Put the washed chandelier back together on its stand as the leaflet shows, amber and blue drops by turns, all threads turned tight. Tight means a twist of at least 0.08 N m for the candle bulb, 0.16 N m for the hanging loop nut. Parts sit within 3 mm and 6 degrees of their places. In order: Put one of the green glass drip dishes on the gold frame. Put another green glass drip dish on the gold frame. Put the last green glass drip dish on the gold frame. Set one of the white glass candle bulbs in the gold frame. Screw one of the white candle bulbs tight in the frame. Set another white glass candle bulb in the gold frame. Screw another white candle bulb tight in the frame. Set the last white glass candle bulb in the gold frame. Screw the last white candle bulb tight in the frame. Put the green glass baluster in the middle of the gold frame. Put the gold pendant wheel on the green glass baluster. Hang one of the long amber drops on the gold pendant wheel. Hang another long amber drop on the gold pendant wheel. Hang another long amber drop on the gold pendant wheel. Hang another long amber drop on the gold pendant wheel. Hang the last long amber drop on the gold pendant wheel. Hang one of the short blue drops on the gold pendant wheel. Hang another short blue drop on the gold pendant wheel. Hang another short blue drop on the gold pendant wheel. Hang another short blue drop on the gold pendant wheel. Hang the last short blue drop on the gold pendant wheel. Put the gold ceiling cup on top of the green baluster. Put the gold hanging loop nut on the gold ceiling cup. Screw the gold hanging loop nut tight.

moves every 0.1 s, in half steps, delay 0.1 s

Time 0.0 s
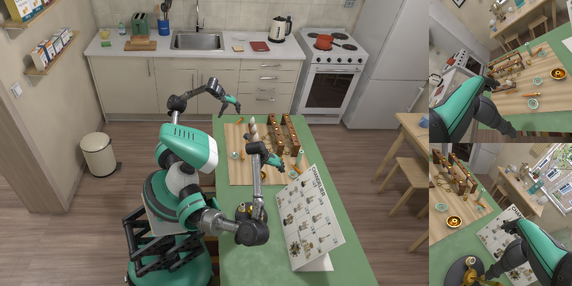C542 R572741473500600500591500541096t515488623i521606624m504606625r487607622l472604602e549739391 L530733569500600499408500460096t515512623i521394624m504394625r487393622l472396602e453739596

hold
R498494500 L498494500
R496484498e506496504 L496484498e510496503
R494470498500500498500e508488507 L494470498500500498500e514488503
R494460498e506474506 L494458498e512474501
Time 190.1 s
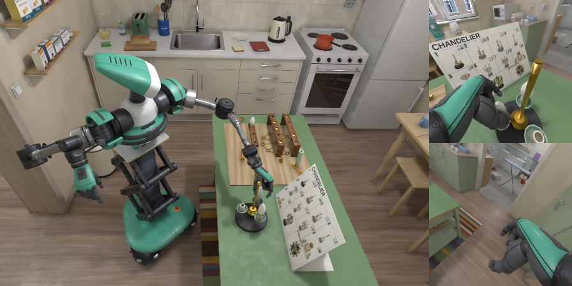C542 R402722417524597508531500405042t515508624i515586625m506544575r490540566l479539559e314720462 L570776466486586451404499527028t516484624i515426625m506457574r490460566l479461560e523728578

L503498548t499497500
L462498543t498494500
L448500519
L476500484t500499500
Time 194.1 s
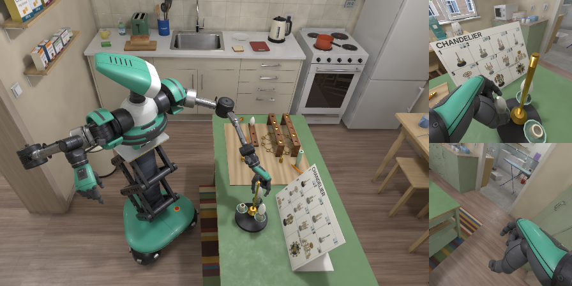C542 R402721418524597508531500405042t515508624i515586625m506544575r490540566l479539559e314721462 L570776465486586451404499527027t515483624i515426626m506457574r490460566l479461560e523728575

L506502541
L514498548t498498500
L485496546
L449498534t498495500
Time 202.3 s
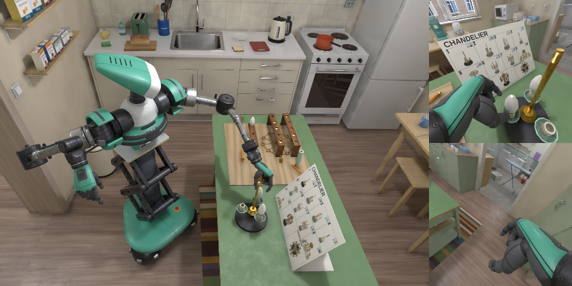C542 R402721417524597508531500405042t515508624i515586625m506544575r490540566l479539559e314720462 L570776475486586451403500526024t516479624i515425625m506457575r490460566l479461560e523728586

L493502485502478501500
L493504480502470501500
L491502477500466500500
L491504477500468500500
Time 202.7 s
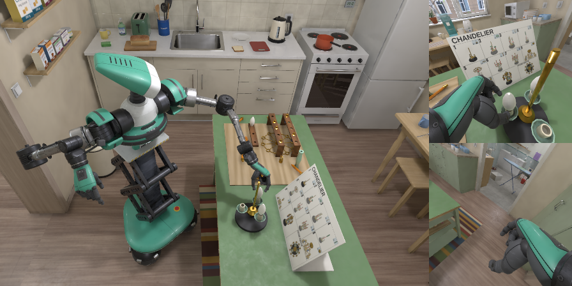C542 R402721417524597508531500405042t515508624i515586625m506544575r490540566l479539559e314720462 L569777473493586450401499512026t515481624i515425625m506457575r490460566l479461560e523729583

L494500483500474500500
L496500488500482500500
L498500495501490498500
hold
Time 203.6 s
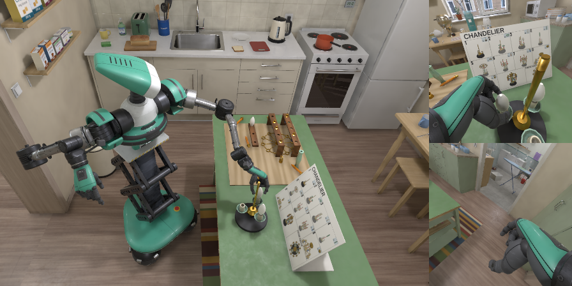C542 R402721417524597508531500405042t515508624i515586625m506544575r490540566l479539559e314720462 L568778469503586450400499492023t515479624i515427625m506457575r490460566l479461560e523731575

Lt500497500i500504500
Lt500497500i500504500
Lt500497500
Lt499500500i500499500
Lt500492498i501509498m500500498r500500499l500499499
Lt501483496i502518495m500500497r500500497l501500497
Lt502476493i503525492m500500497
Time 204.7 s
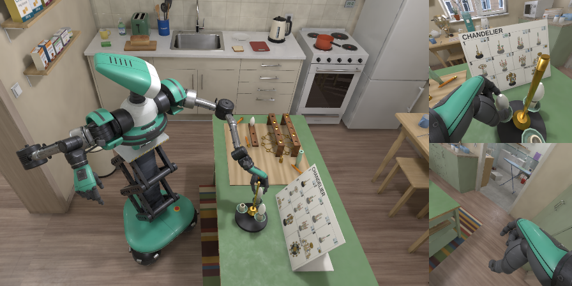C542 R402721417524597508531500405042t515508624i515586625m506544575r490540566l479539559e314720462 L568777469501586450400500498015t515474624i515432625m506456569r491460561l480461555e523731576

L503500499499532502500m500500497r500500497l500500498
L503500499499536502500
L503500499500536500500m500500497r499499498l500499498
L503502499500536500500
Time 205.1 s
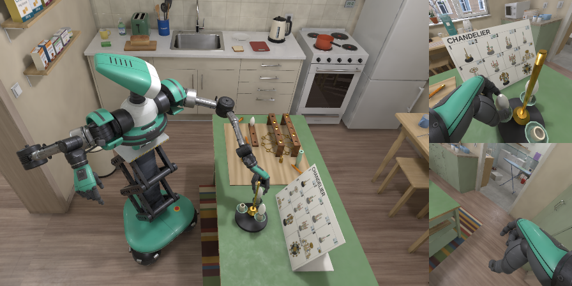C542 R402721417524597508531500405042t515508624i515586625m506544575r490540566l479539559e314721462 L568777469489586451402500521015t516474624i515432625m507456566r491460558l479461553e523729580

L503500499500536500500
L503500499499536502500t500476492m500499498r500499499l500499499
L501500498499536502500
L501500498500534500500
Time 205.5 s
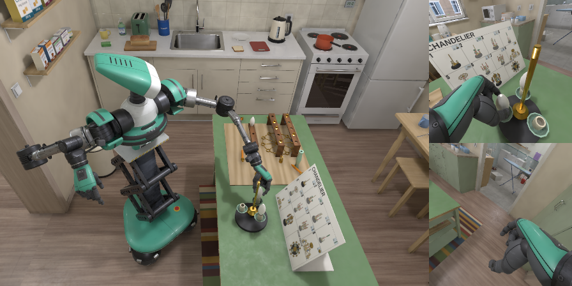C542 R402721417524597508531500405042t515508624i515586625m506544575r490540566l479539559e314721462 L568777469478586455410499544016t517474624i515432625m507456563r490459557l478459552e523729580

L501500498500528500500t499476492i504524492r500498499l500499499
L501500498500522500500
L500500500500514500500
hold
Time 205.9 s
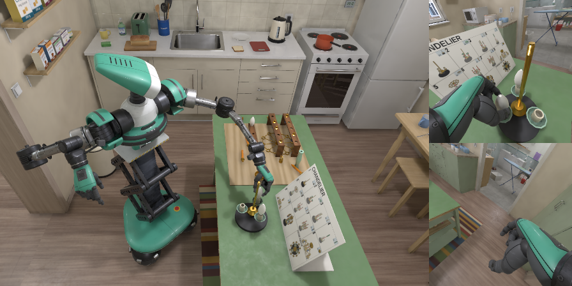C542 R402721417524597508531500405042t515508624i515586625m506544575r490540566l479539559e314721462 L568777468472586458417500556015t518474624i515433625m507455563r490458556l478458551e523729579

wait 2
Lt497476492
Rt500503500i500497500 Lt497482495i503518495
Rm500500499 Lt499494499i501506499
R502498501t500503500i500497500m500500498r500500498l500500499 Lt500501500i500499500
Rt500503500i500498500m499500500r500500501l501500500 Lt500501500i500499500
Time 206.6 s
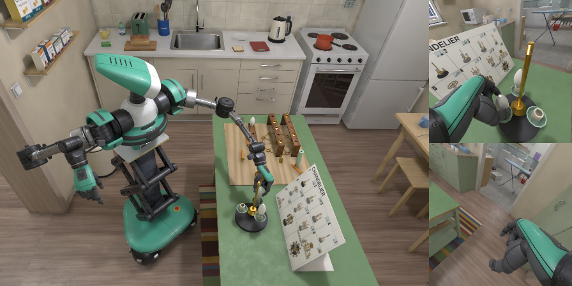C542 R402721417524597508531500405038t515510624i515583625m506544574r490540566l479539559e314721462 L568777469471586458418500557016t518475624i515432625m507455563r490457556l478458551e523730579

Ri500497500m500500499r500500499 Lt500502500i500498500
Rt500501500i500499500m500500501r500500501l500500501 Li500498500
Rt500502500i500497500 Lt499507500i500495500m500500502r500501501l500501501
Rt500501500i500501500 L500498500t498509500i500489500m500501506r500503503
Rt501500500 Li500492500m500502507r500502506l501502505
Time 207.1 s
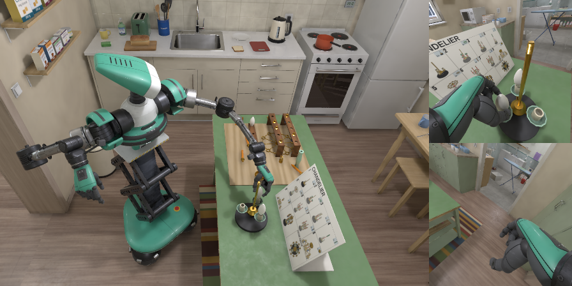C542 R402721417524597508531500405034t515513624i515580625m506544574r490540566l478539560e314721461 L568777469471586459418500557024t518480624i515427625m507455564r490458556l478459551e523730579

Rt500499500i500501500 Lt498504500m500501507r500501504l501501504
Lm500500505r500500503l501502504
Lm500499504r500500502l501502503
L500498500r500500502
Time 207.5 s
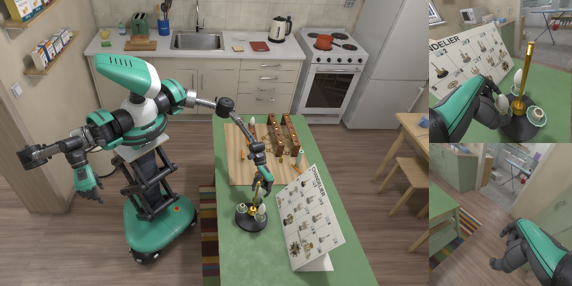C542 R402721417524597508531500405035t515512624i515581625m506544574r490540566l478539560e314721461 L568777469471586459418500557032t516485624i515421625m507457572r490460562l479461556e523730579

L501486503t499500500r500500502l500500502
L504472506r500500502e502484505
L506452513r500500502e504476512
L505440519r500500502l500499501e503476520
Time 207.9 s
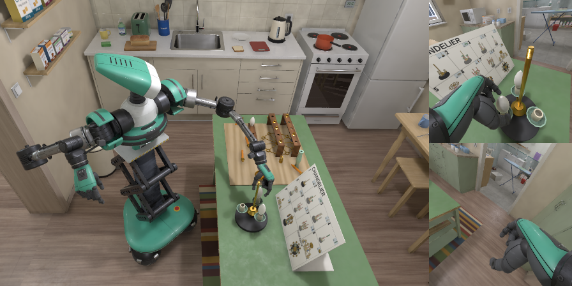C542 R402721417524597508531500405035t515512624i515581625m506544574r490540566l478539560e314720462 L569774469471586459418500557033t515486624i515421625m507456574r490460564l479462558e524727580

L496430537500498500500e503474544
L486428554503496499500e502468563
L475428572505492498500
L467434581505490498500
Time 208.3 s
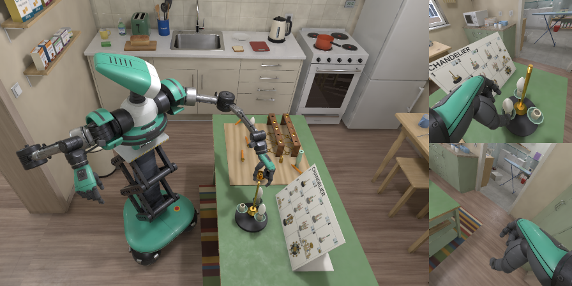C542 R402721417524597508531500405035t515512624i515581625m506544574r490540566l478539560e314721461 L568760478473587459417500556033t515486624i515420625m507456574r490460566l479461559e524721591

L465438587505488498500
L463444591507488498500
L461448592507490498500
L461450592508490497500
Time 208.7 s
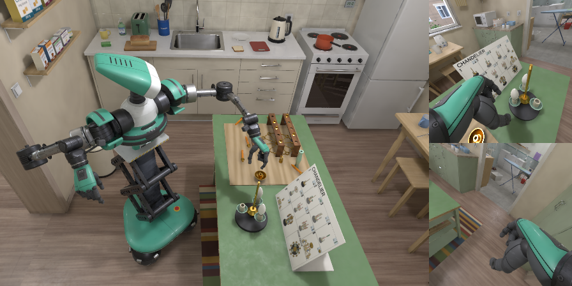C542 R402721417524597508531500405035t515512624i515581625m506544574r490540566l478539560e314721461 L561748495478589460412500548033t515486624i515420625m507456574r490460566l479461559e519716609

L462454595508488497500
L464454595510488497500
L463456597509488499500
L463458597509488499500
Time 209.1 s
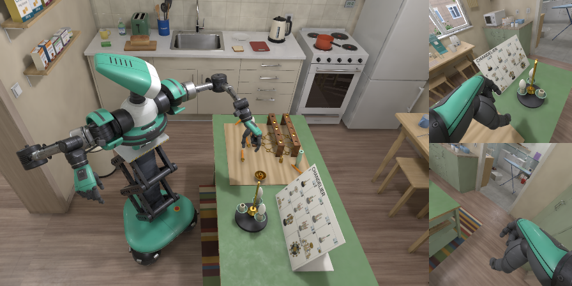C542 R402721417524597508531500405035t515512624i515581625m506544574r490540566l478539560e314721461 L553739514484591463409501541033t515486624i515420625m507456574r490460566l479461559e511713624

L465460598509488499500
L464462600509488499500
L466462600510488497500
L466464600510488497500e434504554
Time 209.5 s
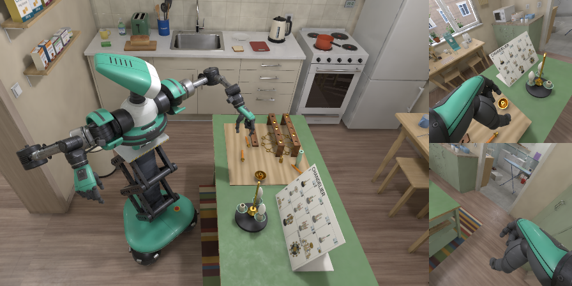C542 R402721417524597508531500405035t515512624i515581625m506544574r490540566l478539560e314721461 L547732532488593466406500533033t515486624i515420625m507456574r490460566l479461559e502711635

L468468599511490500500
L471470594508490501500
L475476582508492501500
L478482569506494500500
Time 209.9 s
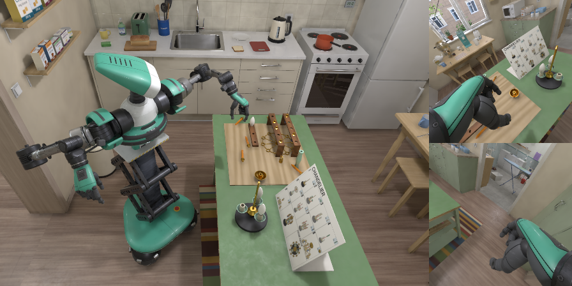C542 R402721417524597508531500405035t515512624i515581625m506544574r490540566l478539560e314720462 L540724554493595470403500525033t515486624i515420625m507456574r490460566l479461559e485713647

L483488549504496500500
L487494534
L494496517
L498498506502500501500
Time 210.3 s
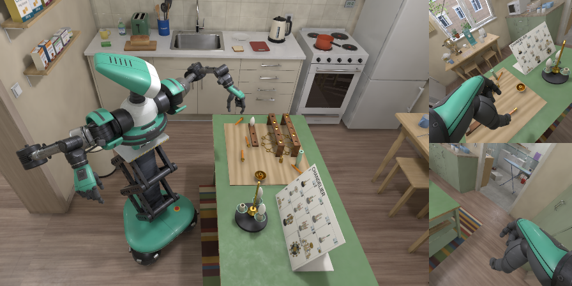C542 R402721417524597508531500405035t515512624i515581625m506544574r490540566l478539560e314720462 L537722563494596473402500522033t515486624i515420625m507456574r490460566l479461559e479714649

hold
hold
hold
B499502502
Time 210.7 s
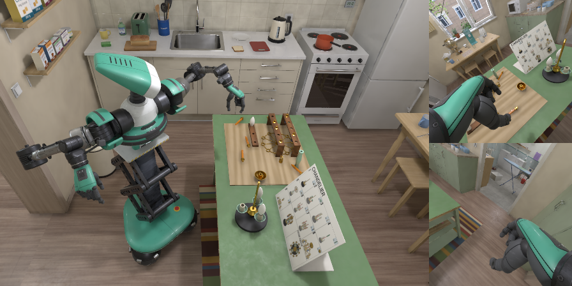C542 R402721417524597508531500405035t515512624i515581625m506544574r490540566l478539560e314720462 L537722564494596473402500522033t515486624i515420625m507456574r490460566l479461559e478714649

B499506507
B499513514
B499520521
B499527528
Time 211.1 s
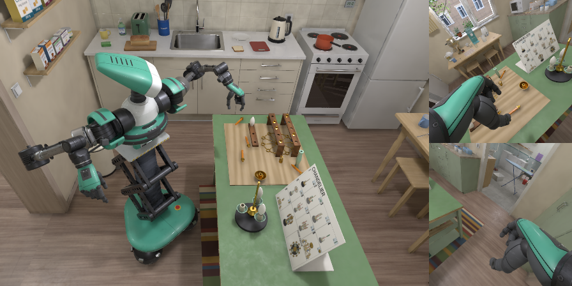C542 R409722420524597509535500406035t515512624i515581625m506544574r490540566l478539560e320720462 L538722571495596473402500519033t515486624i515420625m507456574r490460566l479461559e477714656

B498533536
B498539543
B497545548
B496549553
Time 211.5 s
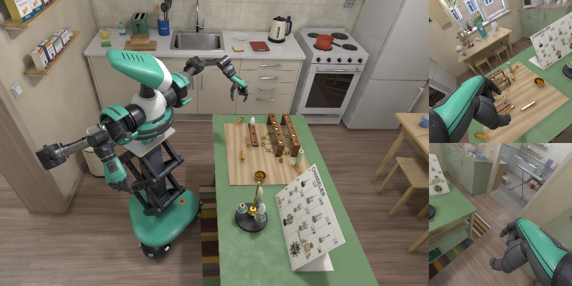C542 R430721431523597512544500410035t515512624i515581625m506544574r490540566l478539560e334720464 L544722594497596473400500509033t515486624i515420625m507456574r490460566l479461559e475714669

B495553557
B495556561
B495559563
B495560564
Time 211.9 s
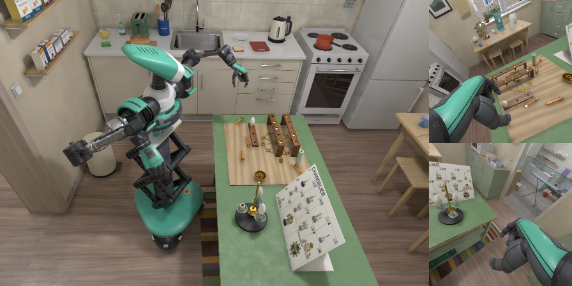C542 R465721458520597515560500420035t515512624i515581625m506544574r490540566l478539560e368720472 L547722639502596473400500490033t515486624i515420625m507456574r490460566l479461559e464714702

B495560565
B495560565
B494559563
B495556560
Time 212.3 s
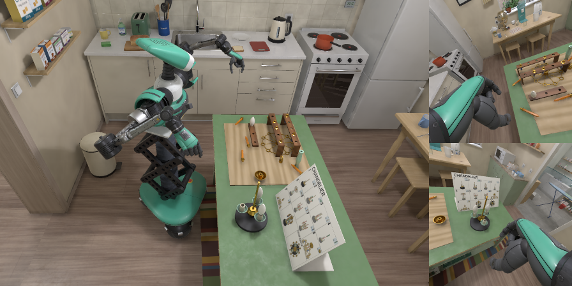C542 R494721490517597519573500432035t515512624i515581625m506544574r490540566l478539560e396720486 L542722682507596474404500473033t515486624i515420625m507456574r490460566l479461559e449714730

B495553557
B497549553
B497545548
B497539543
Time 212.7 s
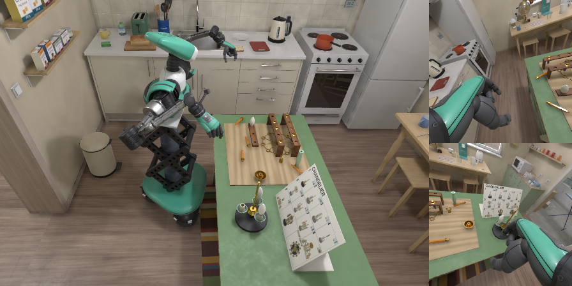C542 R514721520514597521583500444035t515512624i515581625m506544574r490540566l478539560e417720501 L532722718511596475409500458033t515486624i515420625m507456574r490460566l479461559e433714750

B497534536
B499527529
B499521522
B499513515
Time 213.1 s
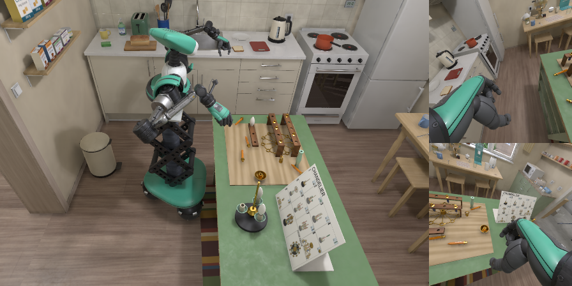C542 R523721539512597522587500451035t515512624i515581625m506544574r490540566l478539560e428720512 L523722738513596476413500451033t515486624i515420625m507456574r490460566l479461559e422714761

L502498495 B500506507
hold
hold
hold
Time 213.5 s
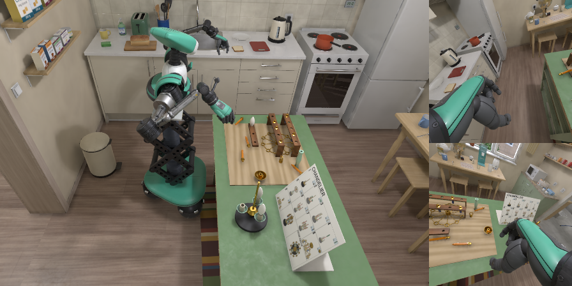C542 R524721541512597522588500452035t515512624i515581625m506544574r490540566l478539560e430720513 L522722739514596476414500449033t515486624i515420625m507456574r490460566l479461559e421714762

hold
hold
E496500
E479500
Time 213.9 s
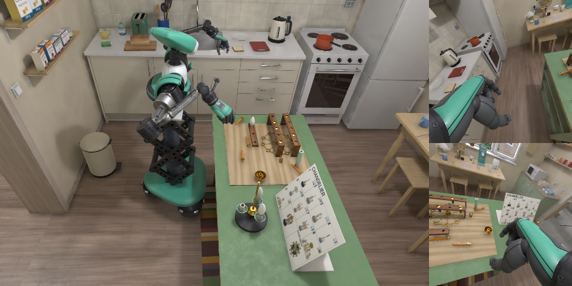C542 R524721541512597522588500452035t515512624i515581625m506544574r490540566l478539560e430720513 L522722740514596476414500449033t515486624i515420625m507456574r490460566l479461559e421714762

E453499
E420498
E389497
E363497
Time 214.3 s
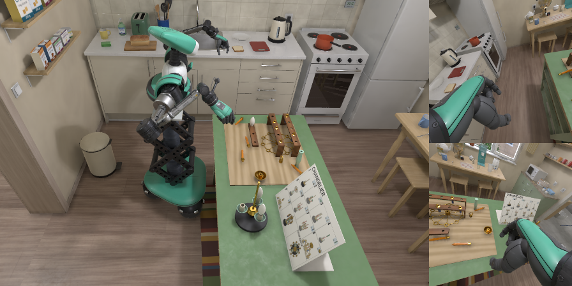C542 R524721541512597522588500452035t515512624i515581625m506544574r490540566l478539560e430720513 L522722739514596476414500450033t515486624i515420625m507456574r490460566l479461559e421714762

E344497
E332497
E328496
E333496
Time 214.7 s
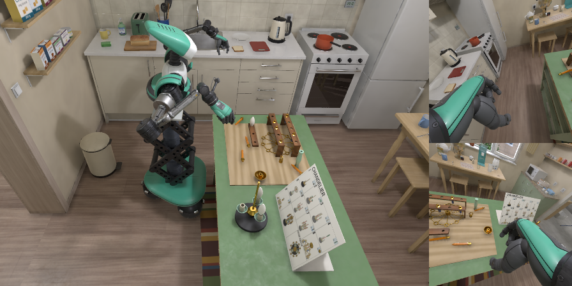C542 R524721541512597522588500452035t515512624i515581625m506544574r490540566l478539560e430720513 L522722739514596476414500450033t515486624i515420625m507456574r490460566l479461559e421714762

E347497
E368497
E396498
E428499
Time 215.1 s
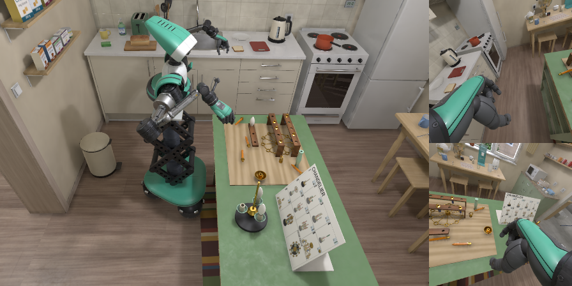C542 R524721541512597522588500452035t515512624i515581625m506544574r490540566l478539560e430720513 L522722740514596476414500450033t515486624i515420625m507456574r490460566l479461559e421714762

hold
hold
hold
hold
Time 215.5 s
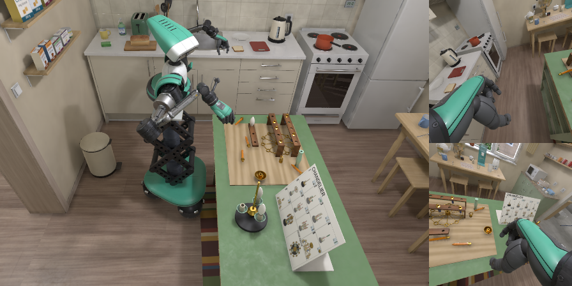C542 R524721541512597522588500452035t515512624i515581625m506544574r490540566l478539560e430720513 L522722739514596476414500450033t515486624i515420625m507456574r490460566l479461559e421714762

hold
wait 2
R509502511
R520504523500498500500
R536508537
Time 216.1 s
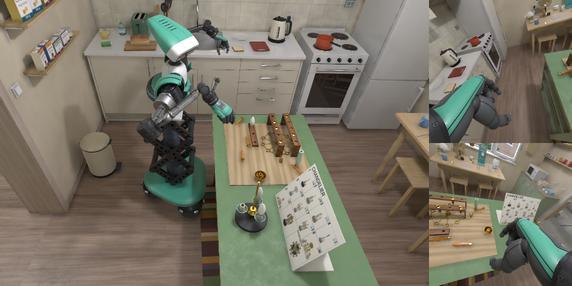C542 R526722543512597523588500453035t515512624i515581625m506544574r490540566l478539560e432719512 L522722739514596476414500450033t515486624i515420625m507456574r490460566l479461559e421714762

R548514546502498499500
R561522559507496496500
R567528570510494494500
R570532575514494492500
